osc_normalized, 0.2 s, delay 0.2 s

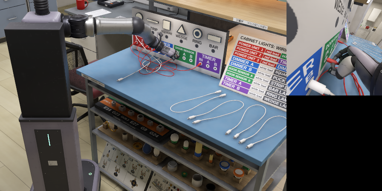R 364 -674 902, 34 -48 -81, -68 -72 14, 1, tips 12 29 90, 15 47 92, 5 38 53, -8 36 46. Base. Camera -1522 -434 1796, 85 -2 -52, -2 -100 1

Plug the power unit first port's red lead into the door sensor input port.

[0.019, -0.010, 0.002, 0.000, 0.000, 0.000, 0.99, 0.000, 0.000, 0.000, 0.000, 0.000, 0.000, 0.000, 0.000, 0.000, 0.000, 0.000, 0.000, 0.000, 0.000, 0.000]
